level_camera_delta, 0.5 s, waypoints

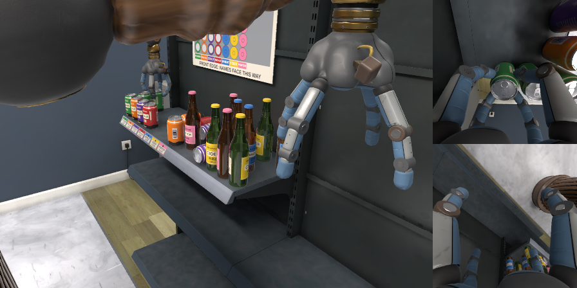R 189 202 469, 0 100 0, -57 0 82, 195, tips 0 -110 179, 109 0 179, 0 109 179, -109 0 179. L -315 400 1674, 0 100 0, -14 0 -99, 59, tips 0 39 178, 40 0 178, 0 -40 178, -39 0 178. Base. Camera 502, 0 38 92, 100 -1 0

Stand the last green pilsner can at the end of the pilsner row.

R500501499500500500500r500500500 L499502500501500500504t500502500i502500500m500498500r498500500 B500500500
